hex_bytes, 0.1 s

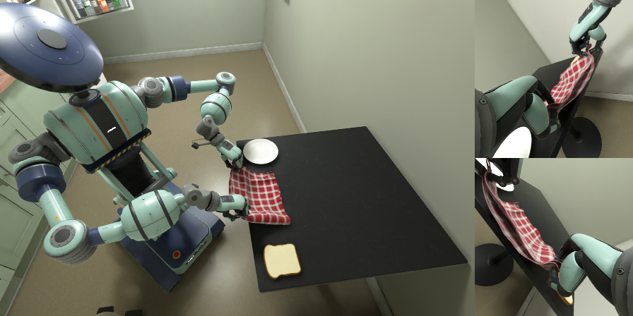R -21 740 376, 29 93 -22, 92 -20 35, 0, tips 18 37 106, 19 50 108, 7 45 63, -10 43 56. L -44 743 593, 19 97 -15, -81 24 53, 0, tips 18 -37 106, 20 -51 108, 6 -45 63, -10 -43 56. Camera 826, -4 75 66, 100 5 0

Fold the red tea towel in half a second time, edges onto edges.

7F58017F18367F0807FFF80080080080080080080080080080080080080B8067E87D58007F2FFF800800800800800800800800800800800800
